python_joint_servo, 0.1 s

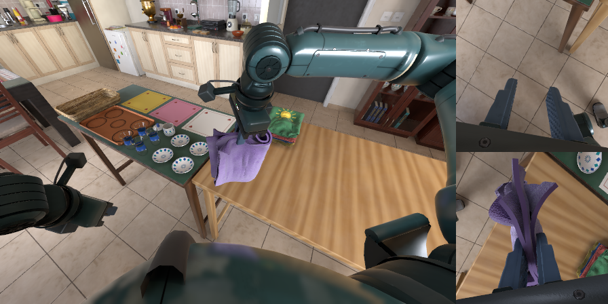R joints 107 45 -92 122 90 -86 -14, 417 -134 1123, 27 5 -96, 96 2 28, 12. L joints 69 67 -80 141 53 -83 45, 377 227 1004, 43 0 -90, -44 -87 -22, 36. Torso joints 465. Base. Head -15 45. Camera 108 -21 1395, 68 -18 -71, -26 -97 0
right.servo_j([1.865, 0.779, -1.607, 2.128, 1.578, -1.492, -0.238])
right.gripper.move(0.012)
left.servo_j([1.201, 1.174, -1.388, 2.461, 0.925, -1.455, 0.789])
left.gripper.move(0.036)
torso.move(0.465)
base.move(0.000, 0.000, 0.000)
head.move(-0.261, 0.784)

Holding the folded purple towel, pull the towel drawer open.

right.servo_j([1.865, 0.779, -1.605, 2.128, 1.581, -1.492, -0.247])
right.gripper.move(0.006)
left.servo_j([1.201, 1.174, -1.389, 2.460, 0.925, -1.455, 0.788])
base.move(0.009, -0.001, 0.125)
